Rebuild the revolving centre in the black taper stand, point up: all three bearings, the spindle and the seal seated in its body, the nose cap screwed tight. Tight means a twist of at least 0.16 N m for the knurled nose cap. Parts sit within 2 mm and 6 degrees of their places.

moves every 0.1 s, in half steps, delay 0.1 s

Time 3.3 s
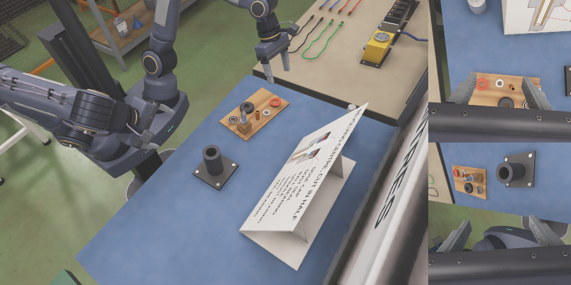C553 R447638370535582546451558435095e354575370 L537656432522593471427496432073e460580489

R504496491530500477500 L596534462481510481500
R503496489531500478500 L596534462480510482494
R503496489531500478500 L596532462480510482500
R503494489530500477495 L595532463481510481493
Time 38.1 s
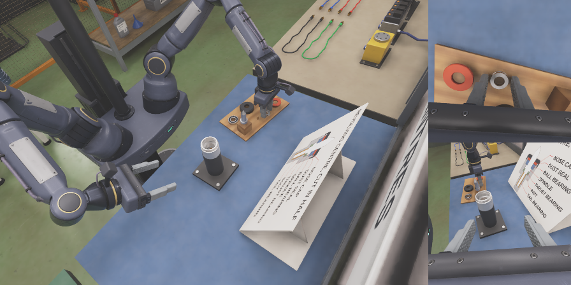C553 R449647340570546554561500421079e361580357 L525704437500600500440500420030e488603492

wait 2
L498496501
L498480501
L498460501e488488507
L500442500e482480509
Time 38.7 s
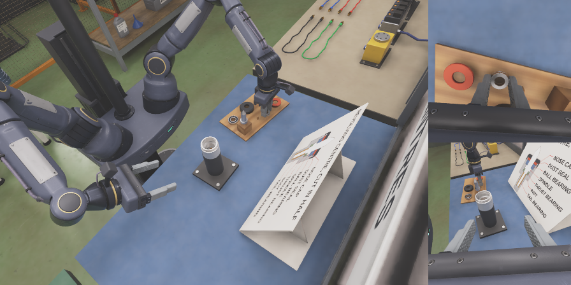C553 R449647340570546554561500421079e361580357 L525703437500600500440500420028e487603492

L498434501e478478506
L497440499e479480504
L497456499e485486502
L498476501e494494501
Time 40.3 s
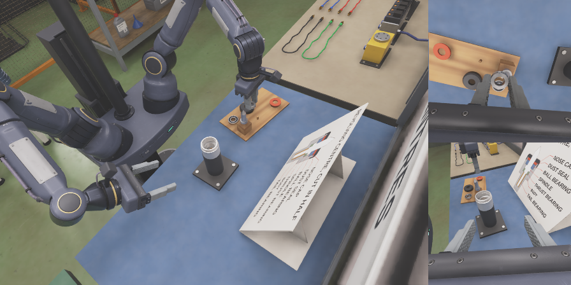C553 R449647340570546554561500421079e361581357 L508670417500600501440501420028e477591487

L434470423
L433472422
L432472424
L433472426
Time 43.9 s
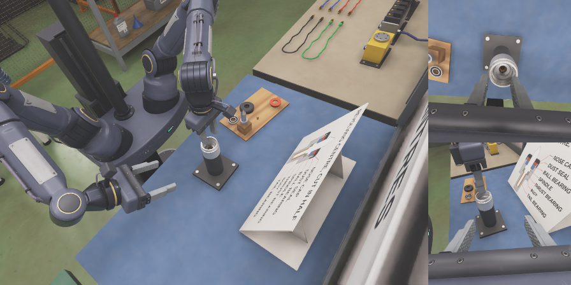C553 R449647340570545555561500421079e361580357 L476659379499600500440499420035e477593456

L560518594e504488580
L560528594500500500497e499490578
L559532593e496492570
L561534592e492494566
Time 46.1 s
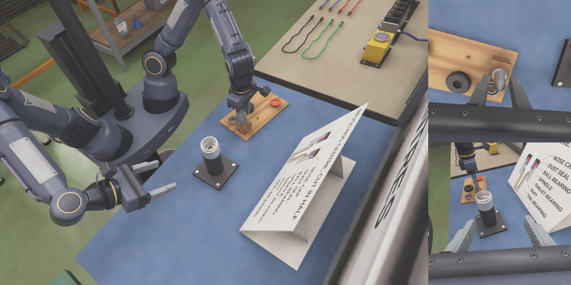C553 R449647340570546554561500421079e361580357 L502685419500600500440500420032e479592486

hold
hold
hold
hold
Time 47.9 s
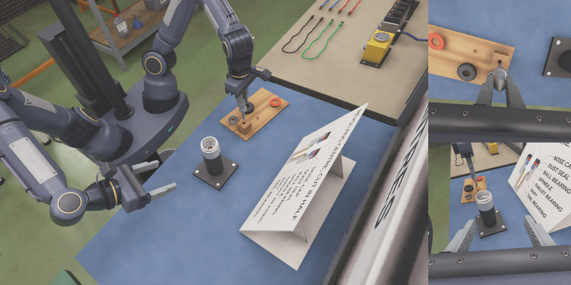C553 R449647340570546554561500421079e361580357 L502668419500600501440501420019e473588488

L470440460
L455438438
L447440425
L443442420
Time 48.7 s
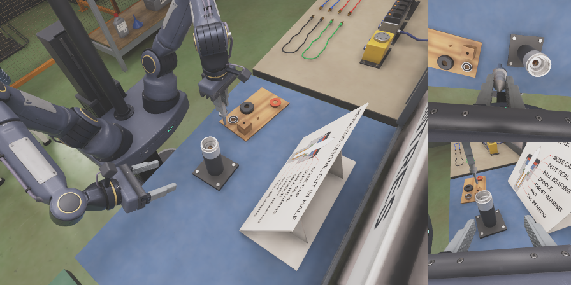C553 R449647340570546554561500421079e361580357 L486646394500600501440501420019e475588471

L449486425e497514427
L459520441e499516442
L475542466e506514468
L489548490e510512489
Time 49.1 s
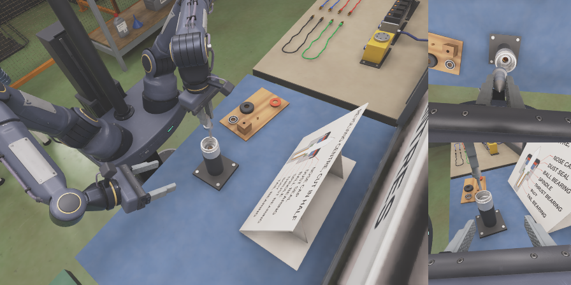C553 R449647340570546554561500421079e361580357 L474644377501600501440501420019e474591454

L499530503
hold
hold
hold
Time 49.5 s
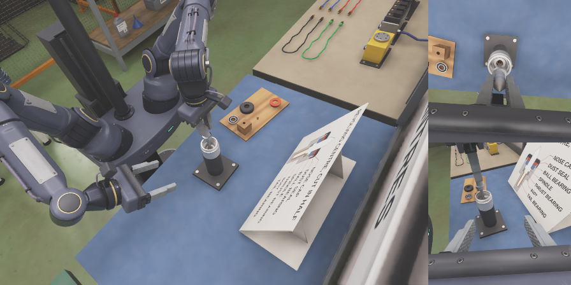C553 R449647340570546554561500421079e361580357 L474650376500600501440501420019e475592455

hold
hold
L500498504
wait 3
L498510501
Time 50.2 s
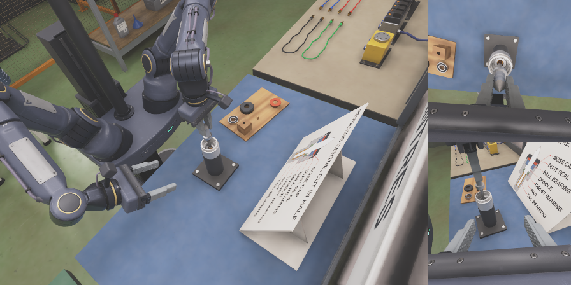C553 R449647340570546554561500421079e361580357 L474650377500600500440501420019e475592455

L498522501497498499500
L501532502
L501534502
L499536503
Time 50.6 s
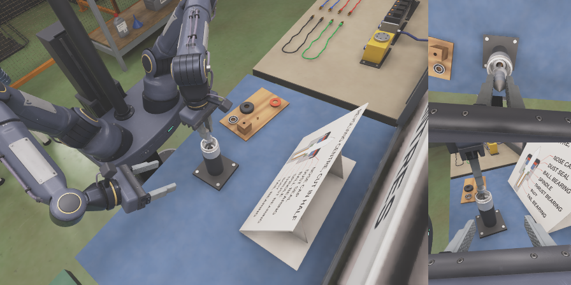C553 R449647340570546554561500421079e361580357 L474655376501600499440500420019e476593455

L499536503
L499534503
L499530503
L498518504
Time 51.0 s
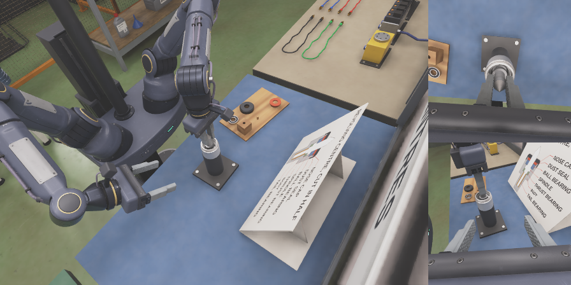C553 R449647340570546554561500421079e361580357 L474663376501600499440500420019e477594455

hold
hold
hold
L498500501500500500515
L498500501500500500506
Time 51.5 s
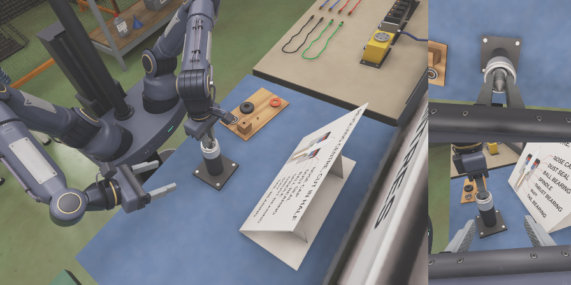C553 R449647340570546554561500421079e361580357 L474665376501600499440500420019e478594454

hold
hold
hold
hold
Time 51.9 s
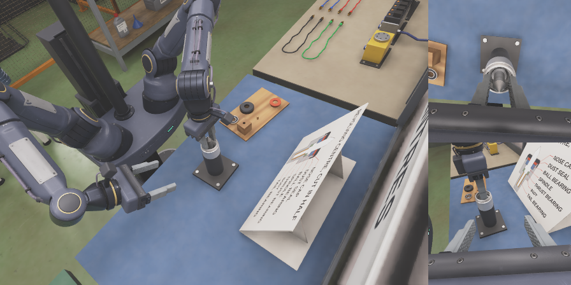C553 R449647340570546554561500421079e361580357 L474665376501600499440500420025e478595454

hold
hold
L499472503
L501444506500500500503e495494508
L505430523
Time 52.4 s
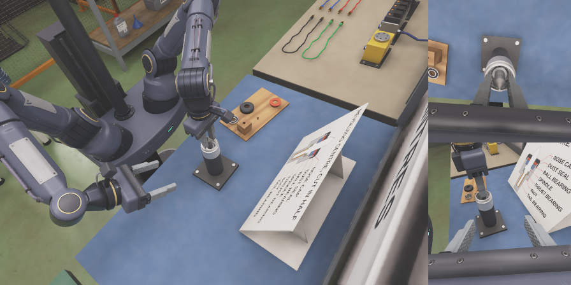C553 R449647340570546554561500421079e361580357 L474662376501600499440500420025e477594454

L514442545500500500508
L521484569
L525530583501500502507
L526556588
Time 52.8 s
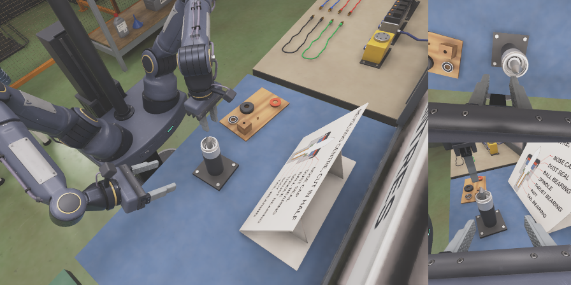C553 R449647340570545555561500421079e361580357 L478655387501600499440500420037e476590463

L525564583500500500505
L525566583
L525564583500500500504e495498557
L524564581
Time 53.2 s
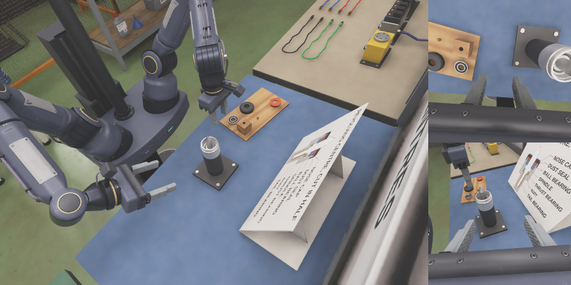C553 R449647340570546555561500421079e361580357 L483668404500600499440500420046e474588478

L525568583500500500505
L525568583
L523566580500500500503
L518560567
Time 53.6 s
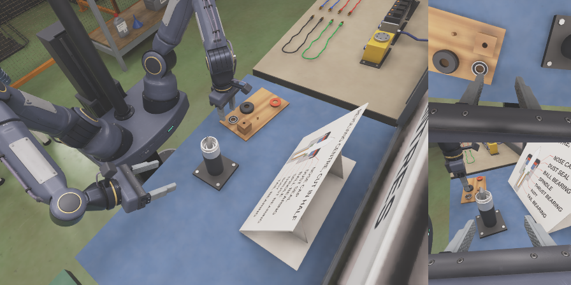C553 R449647340570546554561500421079e361580357 L489683421500600499440500420054e472587488

L516556556
L510552536
L505546520
L500526507
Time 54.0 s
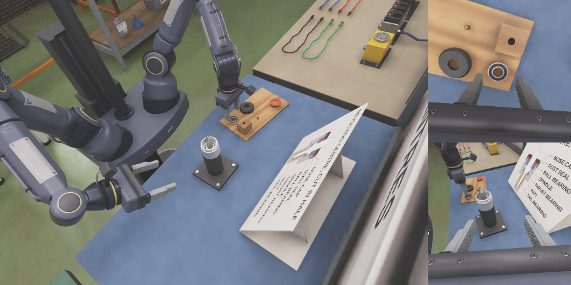C553 R449647340570546554561500421079e361580357 L492695431500600499440499420054e473589492

L498508501
Le507506503
L498498501
hold
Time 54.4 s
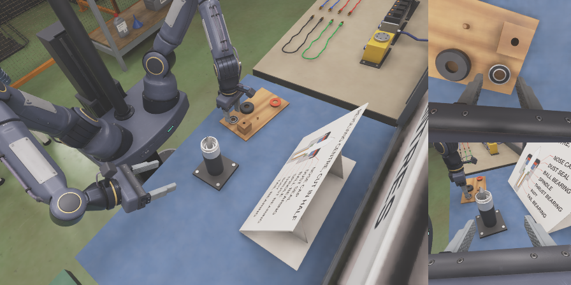C553 R449647340570546554561500421079e361580357 L492697431500600499440500420054e475590492

L498500501
L498512501
L501522502502500499500
L501526502
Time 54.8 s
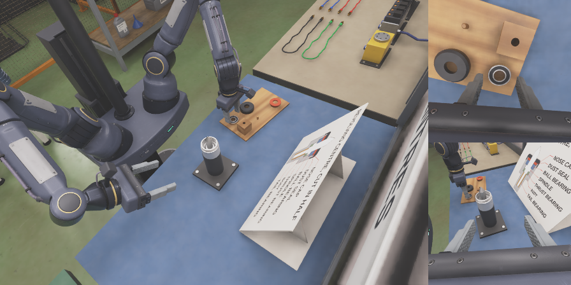C553 R449647340570546554561500421079e361580357 L492700431500600500440500420054e477592491

L498522501500500500500
L496514500
hold
hold
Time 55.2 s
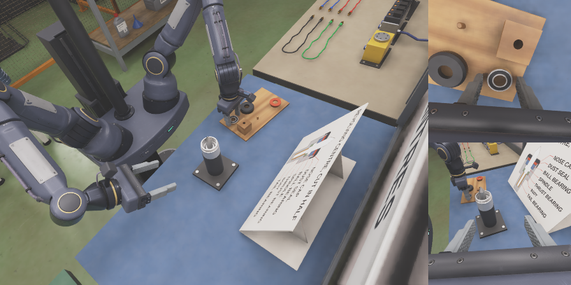C553 R449647340570546554561500421079e361580357 L492703431500600500440500420054e479593490

L499498503500500500479
hold
hold
hold
hold
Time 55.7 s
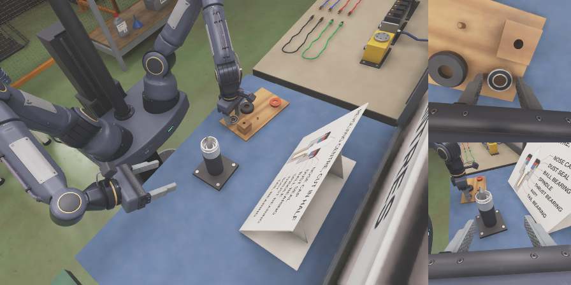C553 R449647340570546554561500421079e361580357 L492703431500600500440500420049e479593490

hold
L500496500
L500480500
L498462501
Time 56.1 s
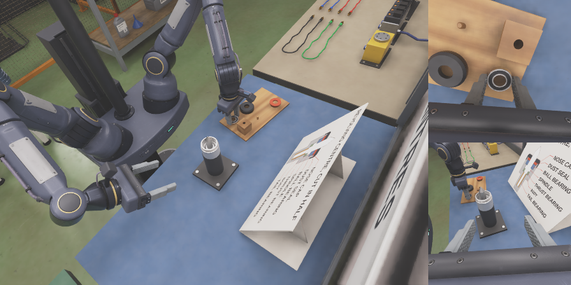C553 R449647340570546554561500421079e361580357 L492703431500600500440500420041e479593490

L497444502
L498434501
L500442500
L500456500
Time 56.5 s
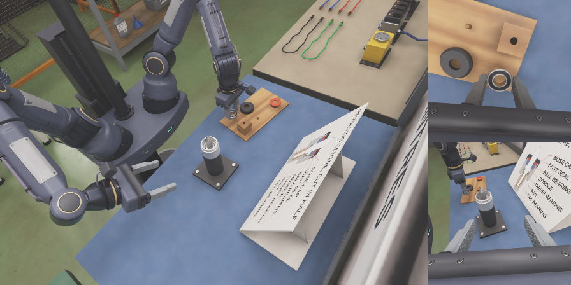C553 R449647340570546554561500421079e361580357 L492692431500600500440500420041e472588492

L498476501
hold
hold
hold
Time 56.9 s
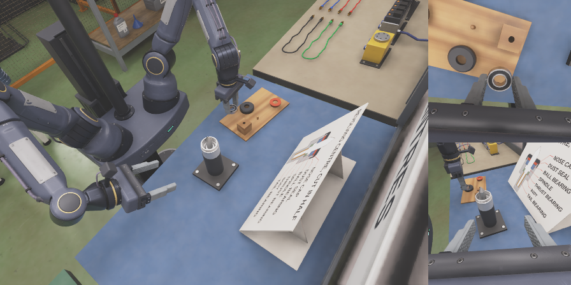C553 R449647340570546554561500421079e361581357 L492686431500600500440500420041e469586494

hold
hold
L498500501
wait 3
L492476484
L487454463
L479440440
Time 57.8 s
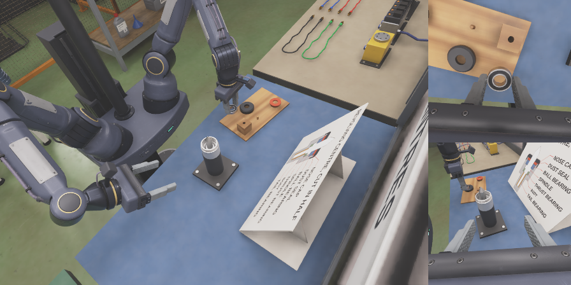C553 R449647340570546554561500421079e361581357 L491685430500600500440500420041e469586493

L473436422e521506466
L470436413
L469436411
L468436409
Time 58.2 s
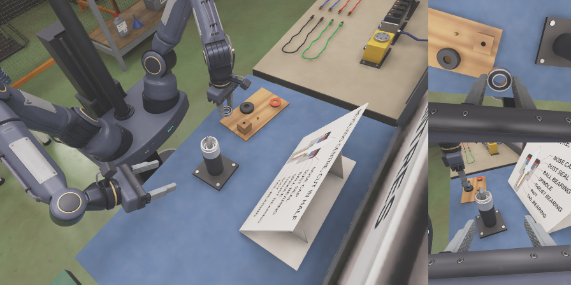C553 R449647340570546554561500421079e361580357 L487672415500600500440500420041e472587487

L469436411
L468436409
L470438413
L472446416e508518422
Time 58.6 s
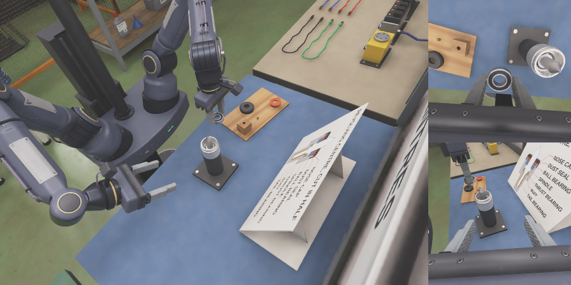C553 R449647340570546554561500421079e361580357 L480659395500600501440500420041e475588472

L473456422e507520423
L479480440
L484500456
L492524479
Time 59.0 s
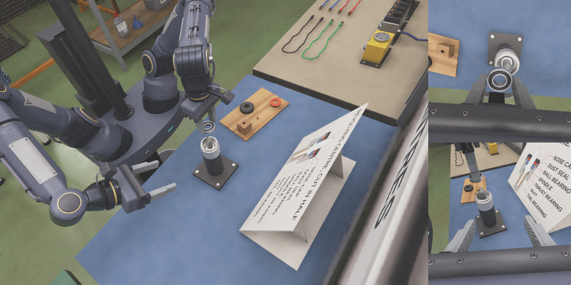C553 R449647340570546554561500421079e361580357 L475650379500600501440501420041e476592457

L497532495
L499524503
hold
hold
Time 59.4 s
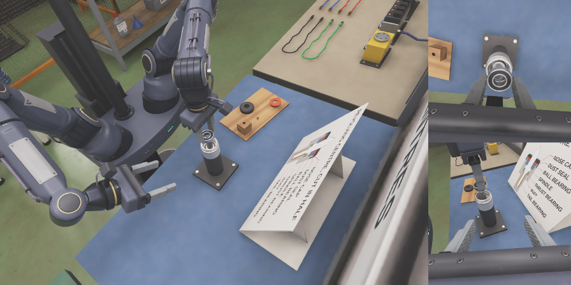C553 R449647340570546554561500421079e361580357 L474655376500600500440500420041e477593454

hold
hold
hold
L500498504
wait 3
L498508504
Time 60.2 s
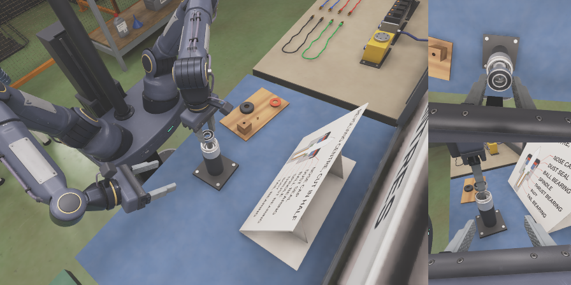C553 R449647340570546554561500421079e361580357 L474656376500600500440500420041e477593455

L498518504
L499528503
L499532503
L499532503
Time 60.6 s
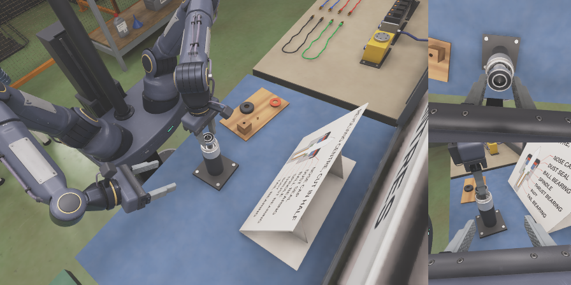C553 R449647340570546554561500421079e361580357 L474661376500600500440500420041e477594454

L499528503
L499518503
hold
hold
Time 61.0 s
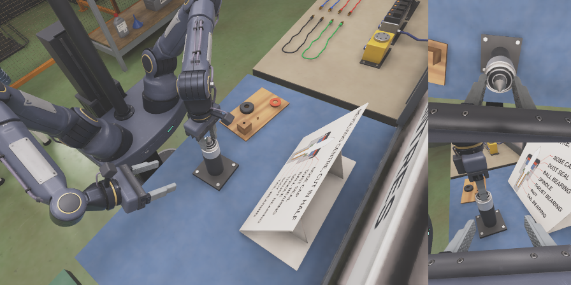C553 R449647340570546554561500421079e361580357 L474665377500600500440500420041e478595454

hold
L499498503500500500514
L499498503500500500506
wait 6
L498470501
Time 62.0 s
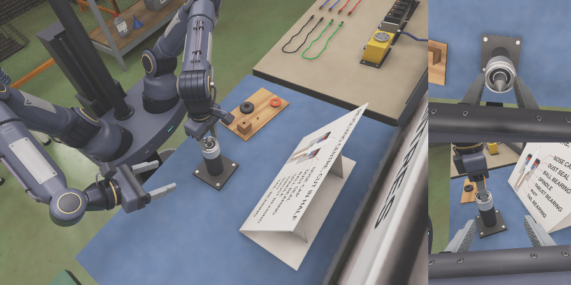C553 R449647340570546554561500421079e361580357 L474665377500600500440500420047e478595454

L501440506500500500504e494492506
L514424522
L534436545
L552474565
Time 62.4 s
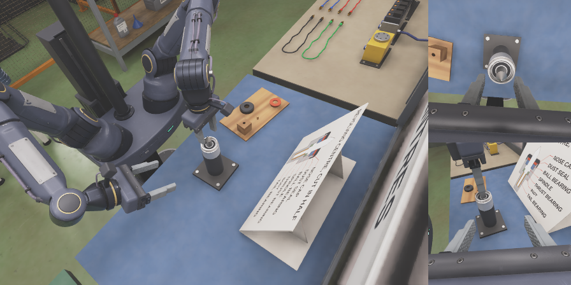C553 R449647340570545554561500421079e361580357 L476654379500600500440500420051e477592459

L562514577
L566540581
L568550583e510504566
L565550579500502500504
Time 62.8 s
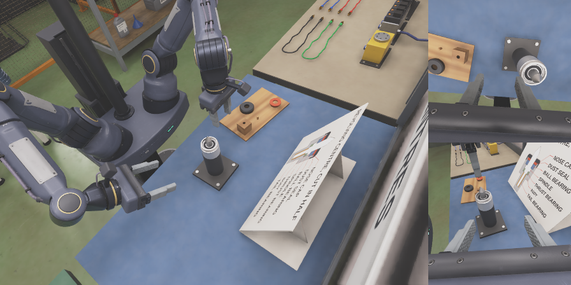C553 R449647340570546555561500421079e361580357 L489657395500600500440500420051e478591474

L565550579
L564550581
L564550581
L565550579
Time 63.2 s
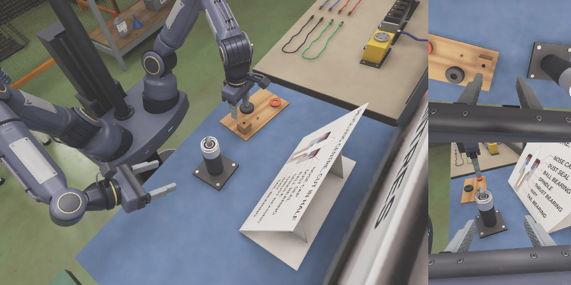C553 R449647340570546554561500421079e361580357 L501667409500600500439500420055e478591482

L565550579e511516540
L565548579e512518539
L564550581500500500505e512520535
L563550579e513520529
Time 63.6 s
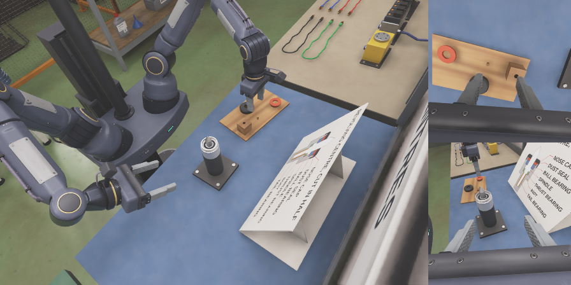C553 R449647340570546554561500421079e361580357 L516677426500600500439500420055e480594491

L564550578501500497503e517524527
L561548573e518526526
R498500501 L555548570
L541542552500500500500
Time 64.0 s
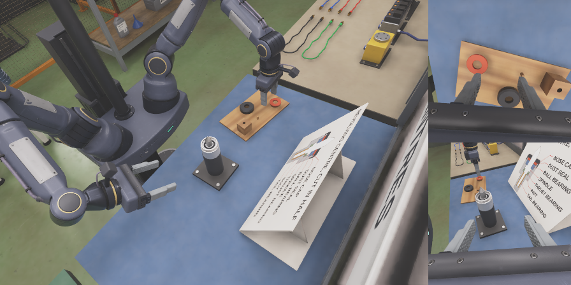C553 R449647340570546554561500421079e361580357 L529688442500600500439500420060e483599497

L524536532
L512522516
hold
L498498501
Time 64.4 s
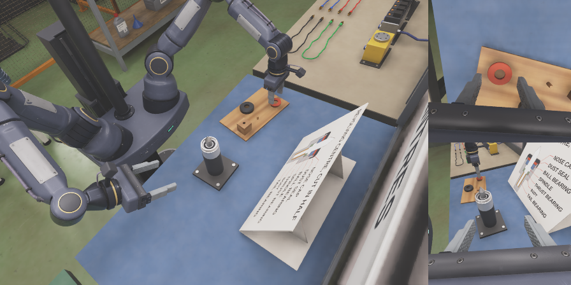C553 R449647340570546554561500421079e361580357 L536696450500600500439500420058e486603499

hold
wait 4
L496498498
hold
hold
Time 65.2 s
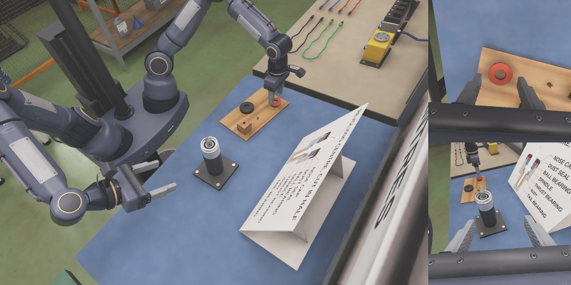C553 R449647340570546554561500421079e361580357 L535696450500600500439500420058e486603499

hold
L498510501
L500522500
L500526500
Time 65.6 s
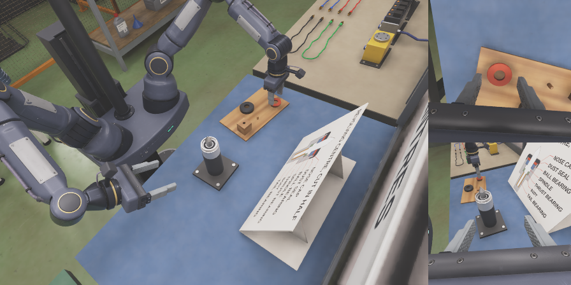C553 R449647340570546554561500421079e361580357 L535698449500600500439500420058e486603499

L498522501
L496514500
hold
hold
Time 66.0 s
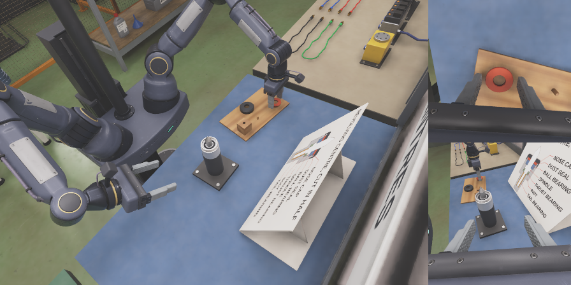C553 R449647340570546554561500421079e361580357 L535702449500600500439500420058e488605499

L500498500499500498479
hold
L498498501500500500500
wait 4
L498498501
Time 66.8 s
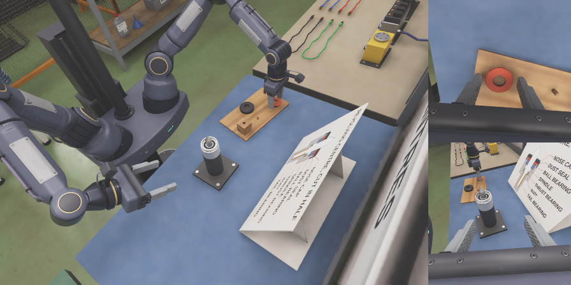C553 R449647340570546554561500421079e361580357 L535702449500600500439500420058e488605499

hold
hold
L498496501
L498480501
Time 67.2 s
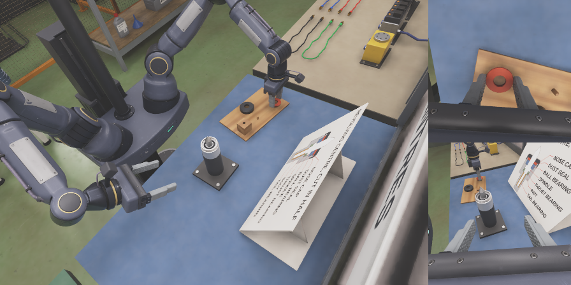C553 R449647340570546554561500421079e361580357 L535702449500600500439500420045e488605499

L498460501
L497442499
L498436501
L498444501e484486505
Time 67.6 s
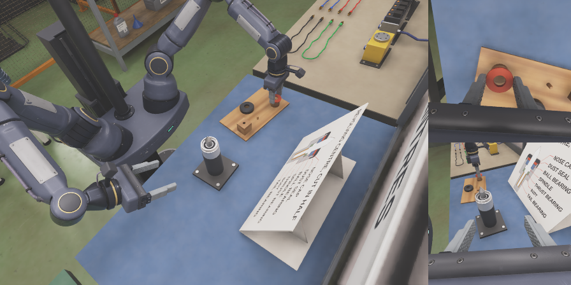C553 R449647340570546554561500421079e361580357 L535693449500600500439500420044e484600499

L498456501
L498476501
hold
hold
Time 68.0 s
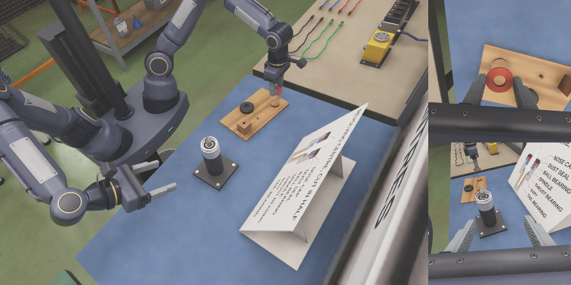C553 R449647340570546554561500421079e361580357 L535686449500600500439500420044e482599500

hold
hold
L481488481500496500500
L463476459500492500500
L446464439500490500500
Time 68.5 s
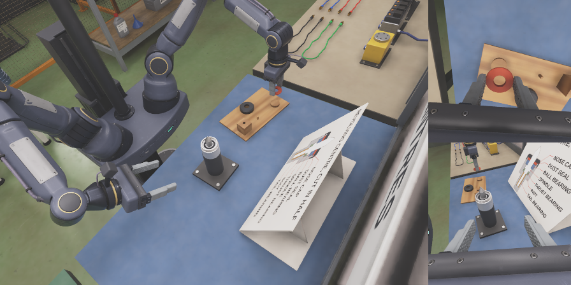C553 R449647340570546554561500421079e361580357 L534685448500600500440500420044e482598499

L437460428500488500500
L431456423500486500500
L431456423500486500500e491484470
L433456422500486500500e496488470
